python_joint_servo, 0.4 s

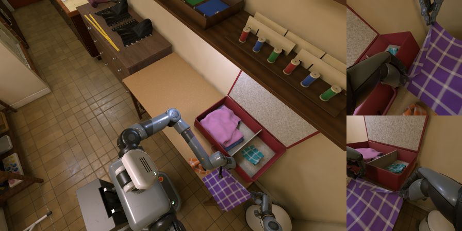R joints 16 73 -33 79 -53 42 149, 572 -330 116, -6 50 -86, 97 23 7, 0, tips 18 42 124, 24 52 125, 6 42 122, -14 43 56. L joints 68 26 -84 97 35 -64 74, 544 -124 91, -3 0 -100, -91 40 3, 0, tips 18 -42 123, 25 -58 123, 6 -49 125, -14 -43 56. Torso joints 658. Base. Camera 132 -132 1218, 24 40 -88, 86 -51 0
right.servo_j([0.288, 1.279, -0.569, 1.376, -0.919, 0.739, 2.603])
right.gripper.move(0.000)
right.move_thumb(0.018, 0.042, 0.124)
right.move_index(0.024, 0.052, 0.125)
right.move_middle(0.006, 0.042, 0.122)
right.move_ring(-0.014, 0.043, 0.056)
left.servo_j([1.182, 0.455, -1.463, 1.695, 0.612, -1.110, 1.296])
left.gripper.move(0.000)
left.move_thumb(0.018, -0.042, 0.123)
left.move_index(0.025, -0.058, 0.123)
left.move_middle(0.006, -0.049, 0.125)
left.move_ring(-0.014, -0.043, 0.056)
torso.move(0.658)
base.move(0.000, 0.000, 0.000)

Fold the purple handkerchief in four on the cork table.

right.servo_j([0.319, 1.230, -0.585, 1.321, -0.925, 0.731, 2.575])
right.move_thumb(0.022, 0.077, 0.105)
right.move_index(0.022, 0.030, 0.115)
right.move_middle(0.006, 0.032, 0.115)
right.move_ring(-0.013, 0.042, 0.057)
left.servo_j([1.174, 0.442, -1.467, 1.641, 0.605, -1.071, 1.275])
left.move_thumb(0.022, -0.074, 0.106)
left.move_index(0.024, -0.047, 0.118)
left.move_middle(0.006, -0.031, 0.114)
left.move_ring(-0.013, -0.043, 0.056)
